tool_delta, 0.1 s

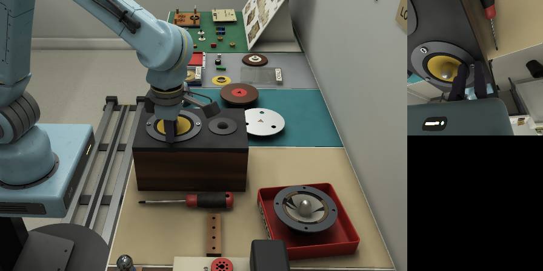R -71 496 668, 0 100 -1, -19 -1 -98, 15. Base. Camera 641, 0 60 80, 100 1 0

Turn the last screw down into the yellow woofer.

R500500500500500496500 B500500500
